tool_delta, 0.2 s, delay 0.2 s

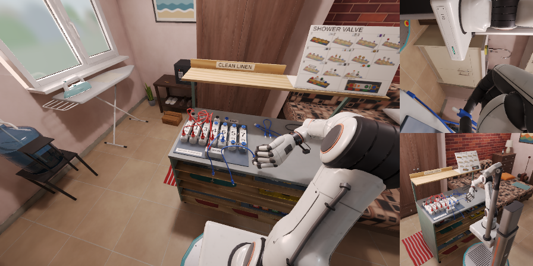R 268 559 411, -69 62 38, -50 -3 -86, 0, tips 25 52 153, 26 79 156, 9 64 89, -14 61 79, -31 60 71. Base. Head 14 43. Camera 1541, 0 69 73, 100 0 0

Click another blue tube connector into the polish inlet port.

R455430556491492497501t505523489i506476484m500500500r500500499l501499500 B500500500
